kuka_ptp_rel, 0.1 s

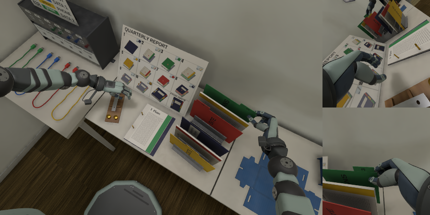R joints 80 53 59 66 -19 -8 -21, 669 -308 234, 38 75 -55, 92 -37 14, 2, tips 13 32 104, 20 48 105, 5 46 105, -8 34 55. L joints 80 36 34 62 -30 -27 -87, 564 205 97, 14 -27 -95, -46 83 -31, 30, tips 12 -18 104, 20 -61 105, 5 -61 105, -9 -34 55. Torso joints 832. Base. Camera 306 -150 841, 36 22 -91, 48 -88 -2

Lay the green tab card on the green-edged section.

R: PTP_REL {A1 1.29, A2 0.30, A3 -0.58, A4 0.99, A5 1.12, A6 0.61, A7 -0.60}
R: GRIP(0.0)
R: SET_thumb({thumb_x -0.5, thumb_y -1.0, thumb_z 0.1})
R: SET_index({index_x 0.0, index_y -1.7, index_z 0.0})
R: SET_middle({middle_x 0.0, middle_y 1.3, middle_z -0.4})
L: GRIP(30.5)
